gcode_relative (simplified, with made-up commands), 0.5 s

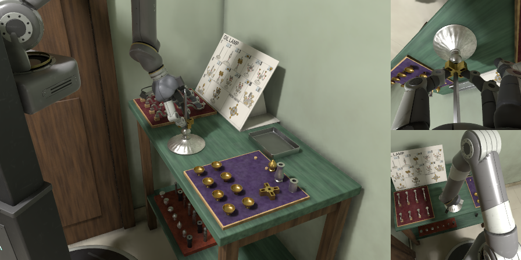R 440 -251 108, 14 -42 -90, 97 22 5, 21, tips 0 -24 174, 30 94 176, 0 20 177, -30 95 176. Base. Camera -516 -772 712, 77 38 -51, 44 -90 -1

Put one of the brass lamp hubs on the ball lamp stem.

G91 G1 X0.5 Y-0.9 Z-3.0 A0.0 B0.0 C0.0 S6.1
